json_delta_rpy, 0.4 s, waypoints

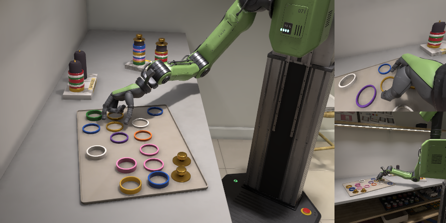R 595 -398 836, 64 20 -74, 29 -96 0, 44, tips 15 6 125, 15 87 125, 6 44 75, -10 41 66. Base. Camera 1401 349 1450, -74 -49 -47, -57 82 5

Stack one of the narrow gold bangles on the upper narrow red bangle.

{"arm": {"position": {"x": -0.2, "y": -0.4, "z": -18.0}, "rotation": {"roll": 0.0, "pitch": 0.0, "yaw": 1.3}, "grip": 0.47, "thumb": {"thumb_x": 0.0, "thumb_y": 0.5, "thumb_z": 0.0}, "index": {"index_x": 0.0, "index_y": 0.4, "index_z": 0.0}, "middle": {"middle_x": 0.0, "middle_y": 0.0, "middle_z": 0.2}, "ring": {"ring_x": 0.0, "ring_y": 0.0, "ring_z": 0.2}}}
